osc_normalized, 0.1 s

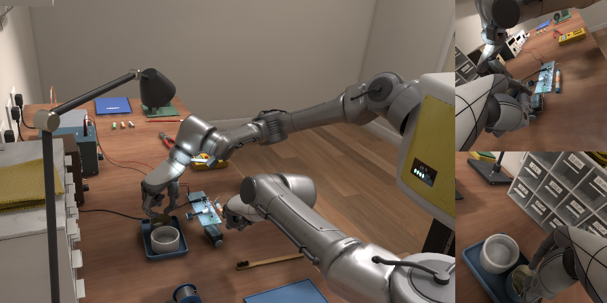R 655 -333 54, 0 0 -100, 97 25 0, 3, tips 17 37 122, 19 65 124, 7 47 80, -11 44 72. L 490 -186 72, -7 -16 -98, -51 86 -10, 0, tips 27 -85 102, 31 -118 131, 6 -43 69, -11 -40 63. Camera 831 473 652, -36 -82 -44, -93 37 7

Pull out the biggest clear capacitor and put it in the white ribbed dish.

[-0.002, 0.000, 0.072, 0.000, 0.000, 0.000, 0.95, 0.000, 0.000, 0.000, 0.000, 0.000, 0.000, 0.000, 0.000, 0.000, 0.000, 0.000, 0.000, 0.000, 0.000, 0.000, 0.000, 0.000, 0.000, 1.00, 0.000, 0.000, 0.000, 0.000, 0.000, 0.000, 0.000, 0.000, 0.000, 0.000, 0.000, 0.000]
